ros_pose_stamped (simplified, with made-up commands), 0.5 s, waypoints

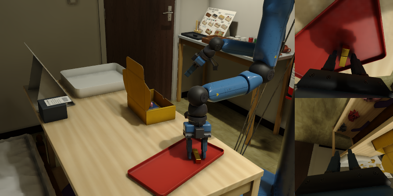R 468 -97 122, 62 1 -78, -1 100 0, 26. L 288 523 20, -8 19 -98, -91 -41 0, 44. Base. Camera 137 1472 663, 31 -86 -40, -94 -34 0
right_pose: {position: {x: 0.4682, y: -0.0975, z: 0.1215}, orientation: {x: -0.004, y: 0.944, z: 0.003, w: 0.329}}
right_gripper: {position: 0.0260}
left_pose: {position: {x: 0.2882, y: 0.5226, z: 0.0202}, orientation: {x: -0.834, y: 0.542, z: 0.087, w: 0.056}}
left_gripper: {position: 0.0438}
base: {forward: 0.0000, left: 0.0000, turn_left: 0.000}

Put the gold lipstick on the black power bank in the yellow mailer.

right_pose: {position: {x: 0.4683, y: -0.0974, z: 0.1214}, orientation: {x: -0.004, y: 0.944, z: 0.003, w: 0.329}}
left_pose: {position: {x: 0.2889, y: 0.5226, z: 0.0203}, orientation: {x: -0.834, y: 0.542, z: 0.086, w: 0.057}}
left_gripper: {position: 0.0000}
base: {forward: 0.0000, left: 0.0001, turn_left: 0.000}
